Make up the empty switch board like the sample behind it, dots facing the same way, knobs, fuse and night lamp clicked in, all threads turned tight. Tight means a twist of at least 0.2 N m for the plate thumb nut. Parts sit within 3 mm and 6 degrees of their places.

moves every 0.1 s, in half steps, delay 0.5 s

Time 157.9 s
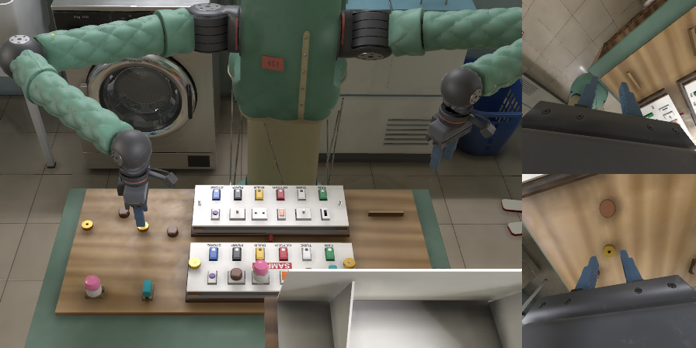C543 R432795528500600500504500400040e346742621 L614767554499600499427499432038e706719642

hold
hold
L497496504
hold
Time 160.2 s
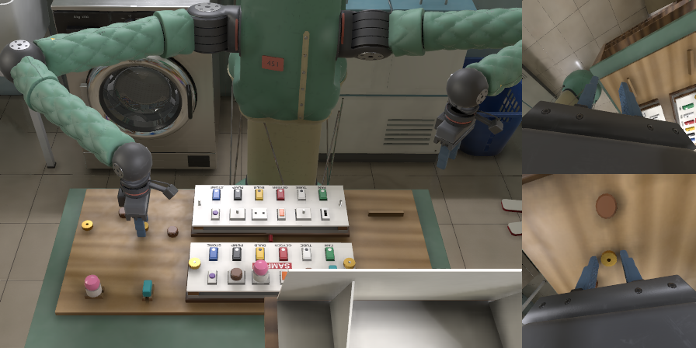C543 R432805528500600500504500400040e345746621 L616767555500600500436500423038e707721643

hold
hold
hold
hold
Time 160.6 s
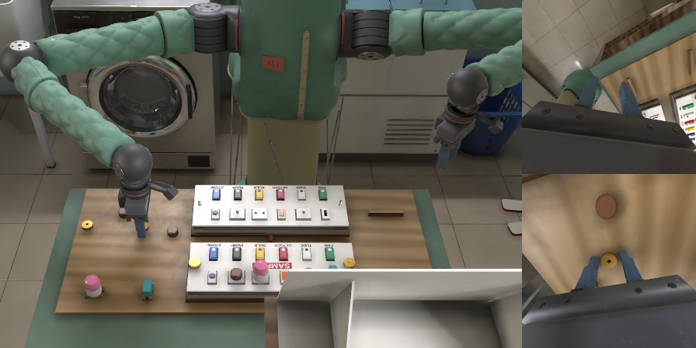C543 R432806528500600500504500400040e345746621 L616767555500600500436500423038e707721643

hold
R500480502
R502458502
R512430502e511476486
R529416506e517466479
R557430510e528466463
R585456513
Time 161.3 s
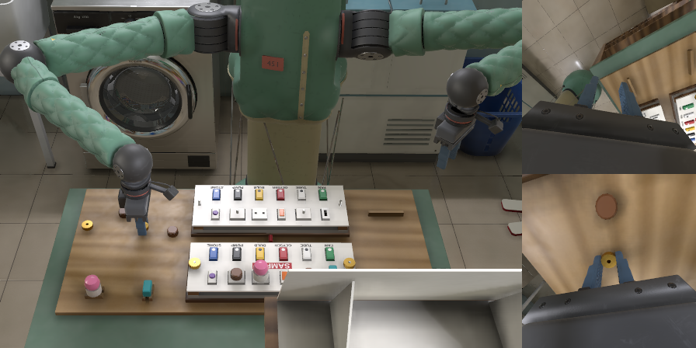C543 R432805529500600500504500400025e345746621 L616767555500600500436500423038e707721643

R611480516
R625492519
R635496519e568486416
R631498520e574480419
